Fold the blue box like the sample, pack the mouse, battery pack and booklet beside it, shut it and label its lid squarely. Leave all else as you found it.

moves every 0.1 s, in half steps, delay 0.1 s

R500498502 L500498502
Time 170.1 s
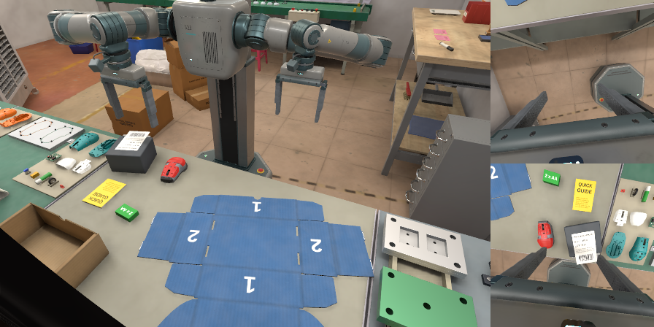C538 R412608438500600500408500540128e352552497 L542619462500600500408500540128e612576503

B502503501
B506510504
B511520508
B517530513
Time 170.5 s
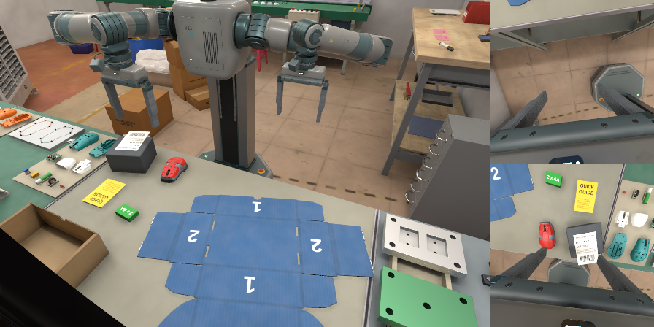C538 R414608436500600500408500540128e353552495 L544618460500600500408500540128e613576502

R504500499 B523539516
L502500500 B528547519
B530553522
B532558524
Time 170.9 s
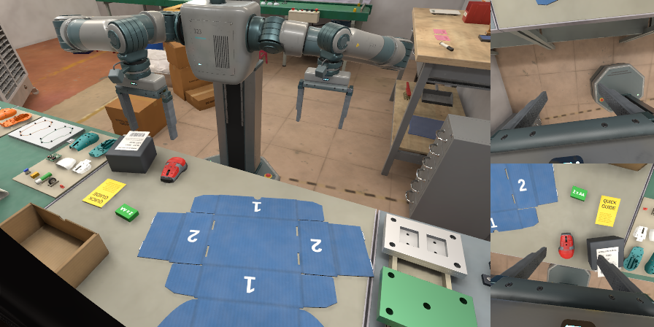C538 R433608418500600500406500535128e368552477 L562619448500600500406500535128e627576495

B534561525
B535561526
B534560526
B532557524
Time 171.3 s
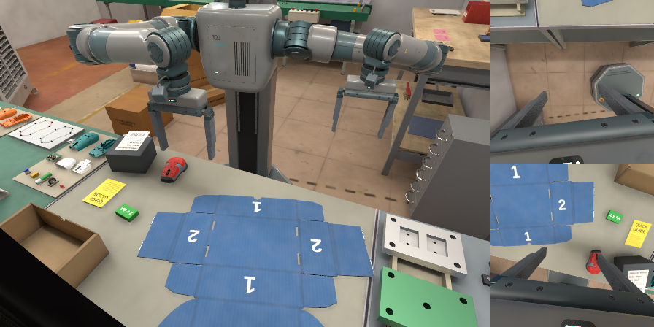C538 R467609390500600500404500527128e399552441 L593619431500600500404500527128e656576482

B530553521
B526546519
B522538516
B517529513
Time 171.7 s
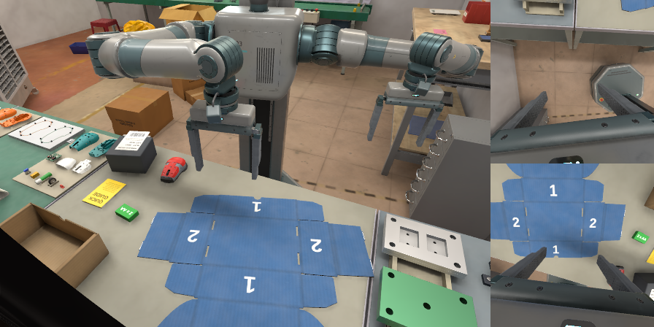C538 R489609374500600500403500522128e416552424 L613619422500600500403500522128e671576476

B511519509
B505509504
hold
hold
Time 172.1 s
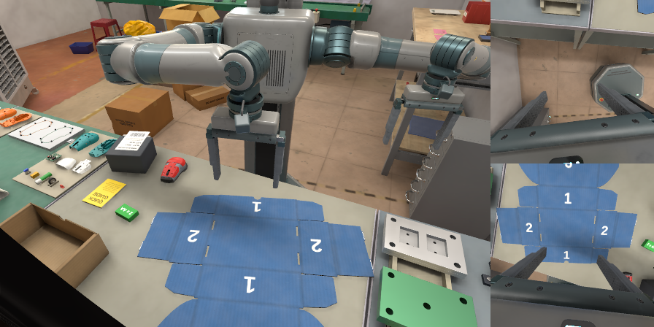C538 R498608369500600500402500520128e426552414 L621619419500600500402500520128e680576474

hold
hold
hold
hold
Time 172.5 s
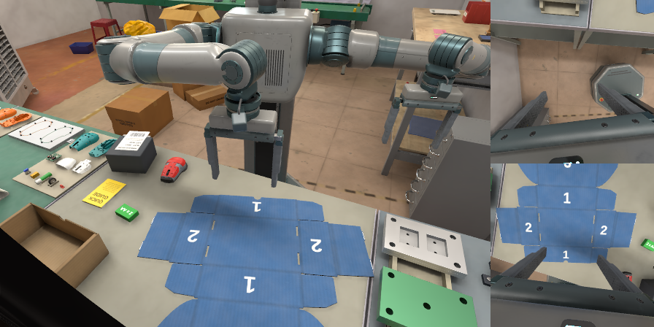C538 R498608369500600500402500521128e426552414 L620619419500600500402500520128e680576474

hold
hold
R461520517500498500460 L490490501500500500462
R423542529500496500460 L484484502
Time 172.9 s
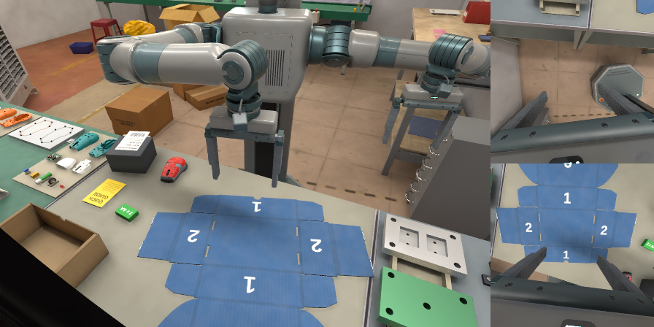C538 R498608369500600500402500520128e427552414 L620619419500600500402500520128e680576474

R389560542500494500460 L476478500
R378564547500492498460 L470474500
R378564547500492498460 L472474500
R382564547500492500460 L474476500
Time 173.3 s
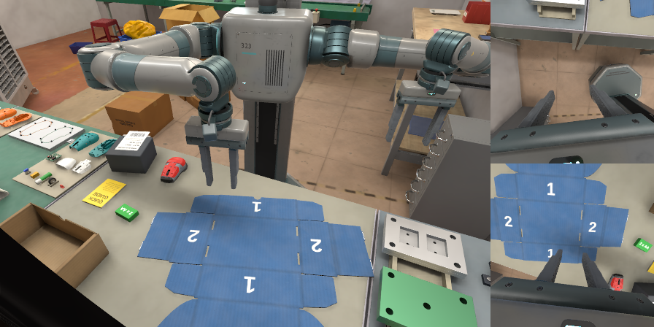C538 R481618375500600500401500517039e412557419 L617616418500600500402500520090e679574470

R382564547500494500461 L474476500
R382564547500494500500 L474476500
R378566547500494500500 L472474500
R382568546500494500500 L472474500
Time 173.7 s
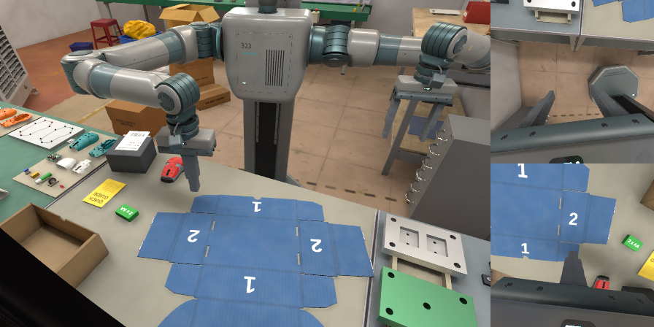C538 R459630383501600500401501513000e389567432 L612612418500600500402500520090e678568465

R406580537500494500500e435540559 L472474500
R435586527 L476476500
R465568515 L482484499
R485538508
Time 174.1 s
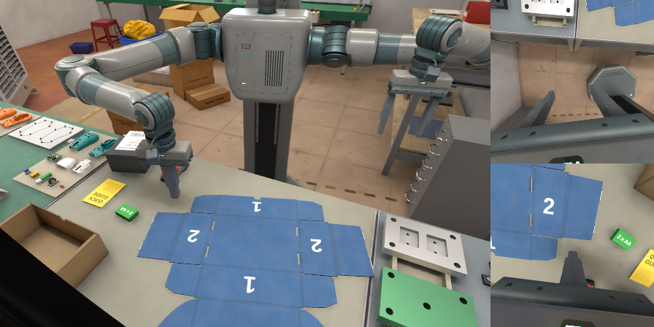C538 R447642388501600500401501510000e380572440 L608608418500600500402500520090e677565461

L496496501
hold
hold
hold
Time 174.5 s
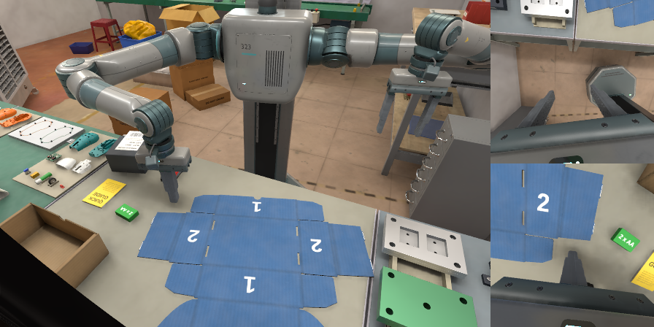C538 R446645388500600500401501510000e379574442 L608608417500600500402500520090e677564460

hold
hold
L497496504
R497496504
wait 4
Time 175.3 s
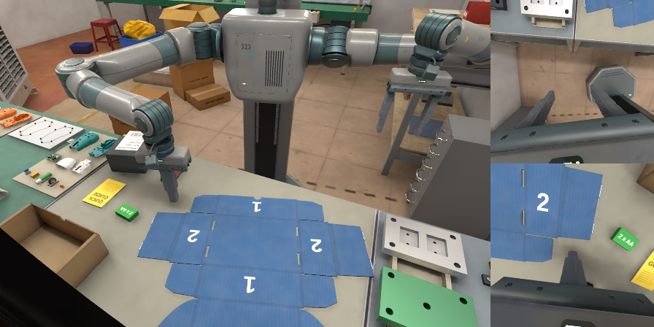C538 R446645388500600500401501510000e379574442 L607608418500600500402500520090e677564460

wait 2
L500498502
L500498500500498502500
L502498498499496504500
L503498496499494504500
L503500496499494506500
L503500494497492506500
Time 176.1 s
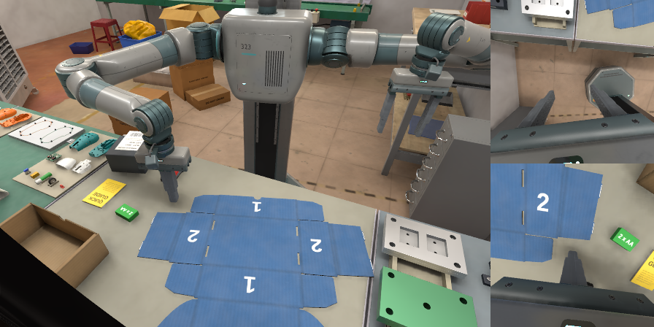C538 R446645388500600500401501510000e379574442 L608608417498600500402498518090e677565461

L503502494497492508500
L505502493499490508500
L505502493499490510500
L506504489499488510500
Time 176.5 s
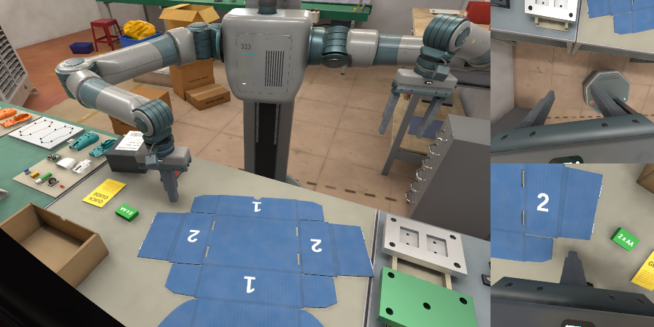C538 R446645388501600500401501510000e379574442 L609608416493600499401494513090e678568464

L504506488498488512500
L502506486498488512500
L500508484498488514500
L501508482498488516500
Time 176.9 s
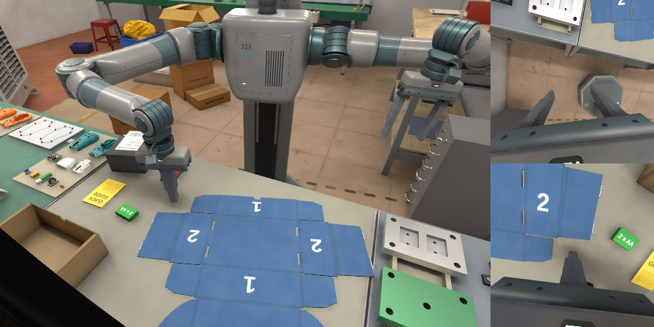C538 R446645388500600500401501510000e379574442 L609609413488599498401488508090e679571467

L499510482497486518500
L497512479497486518500e498542512
L495514477499486520500e492570499
L490514472499488520500e491578493
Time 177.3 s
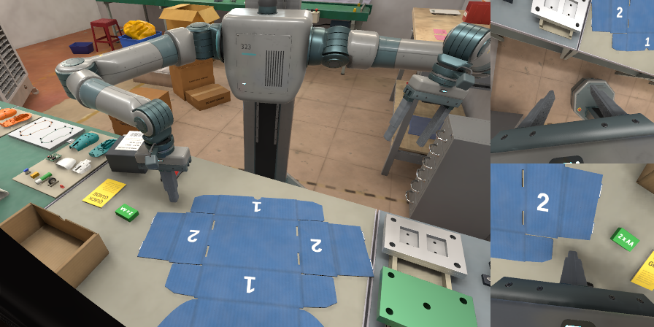C538 R446645388501600500401501510000e379574442 L610611410479598496402479500090e679575470

L485520465499488524500e487584490
R500500502 L479524461498488526500e484584486
L474522460498490526500e484574486
L471518461499492524500e484564486
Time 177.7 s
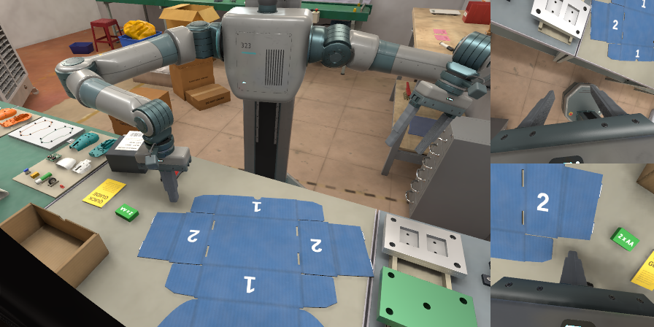C538 R446645388500600500401500510000e379574442 L608615404466594494406466493090e677590469

L468516459499492524500e479560477
L462516456499494524500e476562472
L456516453499494524500e472564468
L449514450499496524500e468562459
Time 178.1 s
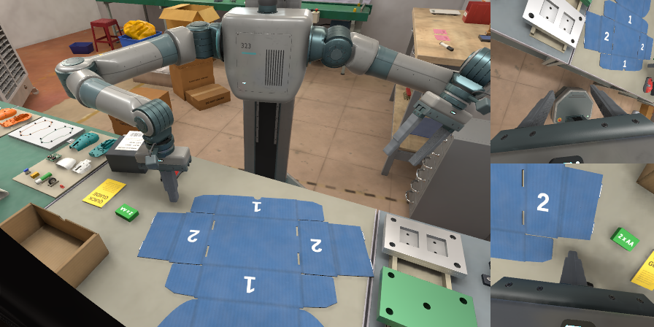C538 R446645388500600500401500510000e379574442 L602618397454588492412453490090e673600465

L441512449499498524500e464560452
L433510446499500524500e459558446
L427506445499502522500e456554439
L421504444499504522500e451550434
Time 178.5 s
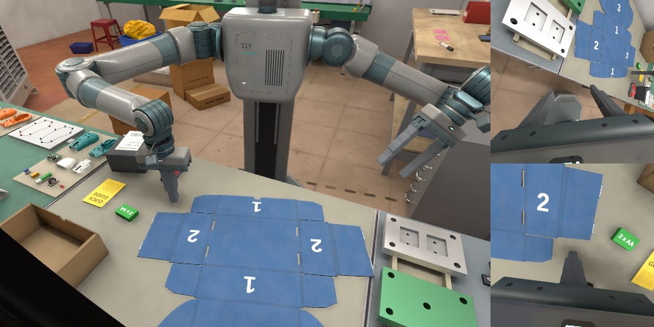C538 R446645388500600500401500510000e379574442 L593620388442581491420441489090e667610457

L415502445499506520500e448542428
L409500446499508518500
L404500450502508514500
L402502453504510511500e437524416
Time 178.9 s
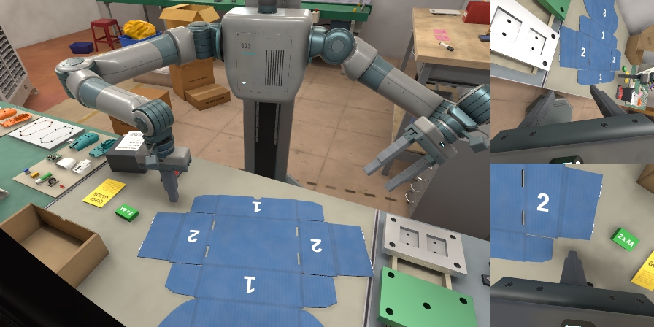C538 R446645388500600500401500510000e379574442 L581621380434575493426434491090e661615448

L399504457505510507500e434516414
L396504463506512503500e432506411
L395504469508512499500e430500411
L397506473509514495500e428490411
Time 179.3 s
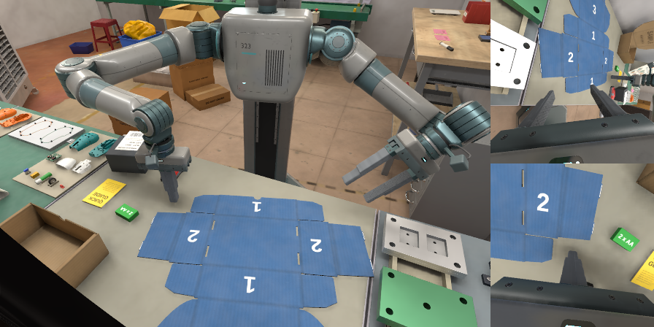C538 R446645388500600500401500510000e379574442 L563622372430572501428430494090e647618430

L398506477509514491500e428482413
L402506480508514489500e426474414
L403504484506514485500e425468416
L409502485505514482500e423462418
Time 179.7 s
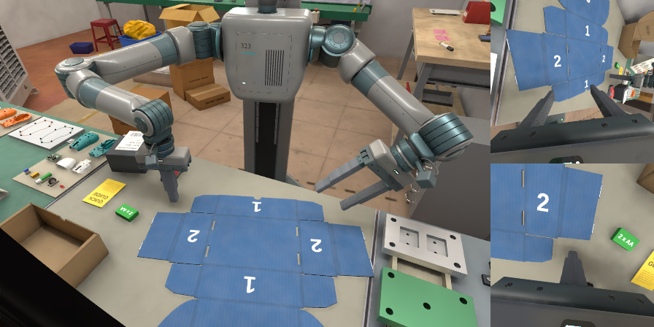C538 R446645388500600500401500510000e379574442 L546624367434575511425434496090e636614416

L415500486503512480500e424454422
L421498486501512478500e426448427
L427498487500510476500e429442433
L433496488498510475500e430438437
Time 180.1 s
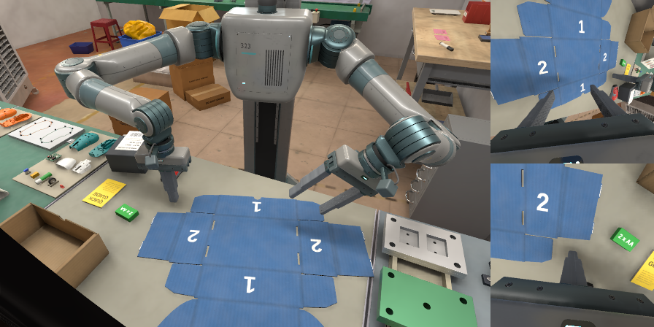C538 R445645388500600500401500510000e379574442 L532624365445581518417444501090e624606403

L441494487496508475500e432434442
L449492487494508475500e435434448
L458490486492506473500e440432455
L464488485492506473500e439430459
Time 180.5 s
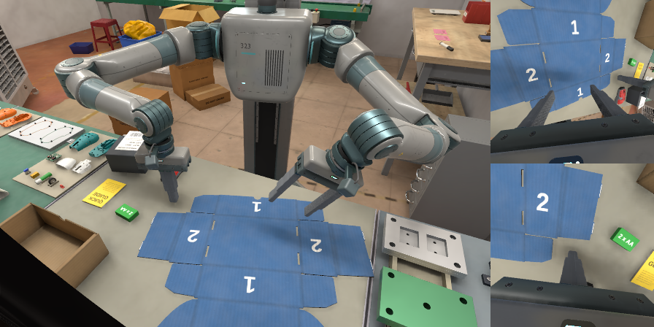C538 R445645388501600500401501510000e379574442 L522624362458589519410456506090e613595395

L468486483492504475500e441430463
L474486482490502474500e448432470
L481486481489500476500e451436475
L487484480489500476500e455438479
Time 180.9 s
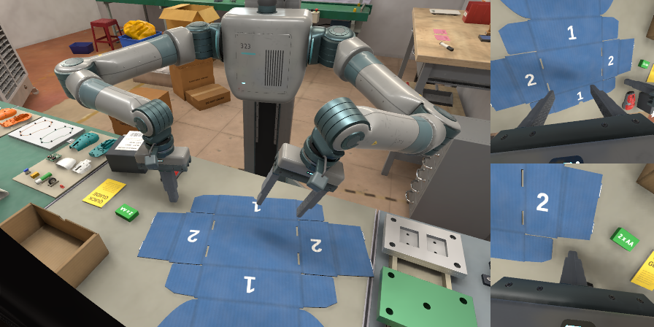C538 R445645388501600500401501510000e379574442 L517622359472595515405471510090e604583389

L489482480489500478500e454440481
L493482481489500478500e456440483
L495482481489498480500e463448489
L499482482488498482500
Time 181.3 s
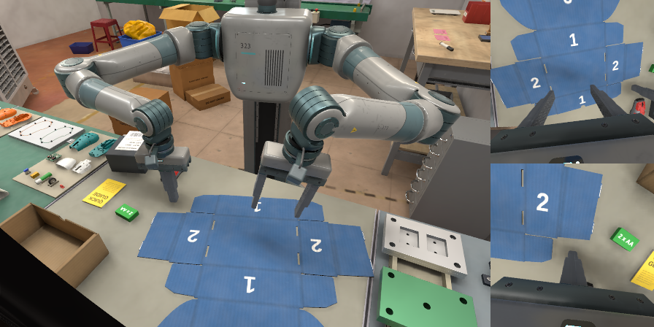C538 R445645388501600500401501510000e379574442 L515620356485598509402484511090e598573387

L500480484490498484500e469456491
Re503502496 L502482486492498485500e473458494
L502484486492498487500e476462497
L502486488494498489500e476468497
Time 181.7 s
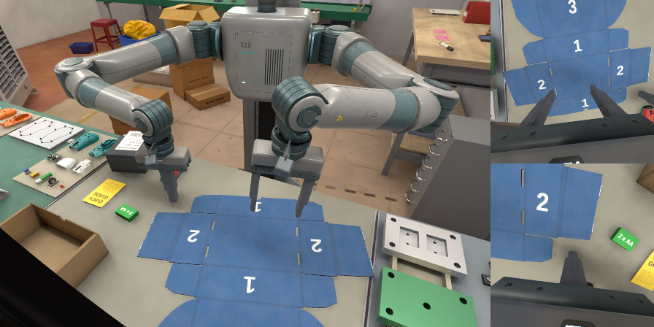C538 R445645388501600500401501510000e379573442 L515617353494600504401494511090e594566386

L503488490493498491500
L503488494
L502492498497500495500
hold
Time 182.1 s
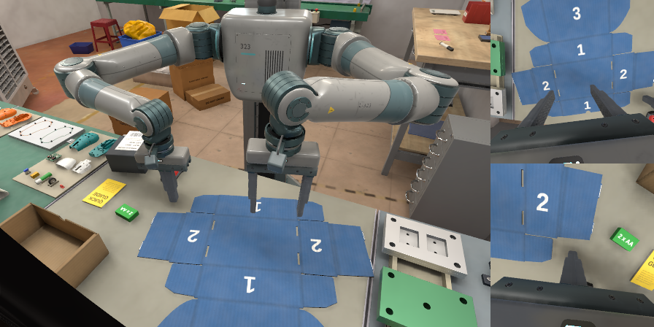C538 R445645388501600500401501510000e379573442 L515615351499600501400499510090e592563386

hold
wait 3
L502498500
L504498501
hold
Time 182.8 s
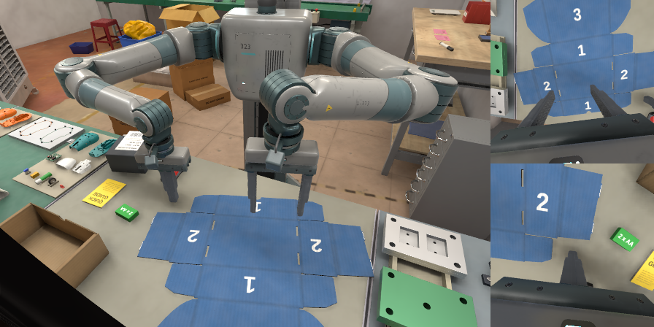C538 R445645388501600500401501510000e379573442 L515615351500600500401500510090e591563385

hold
hold
L501542504
L499584504
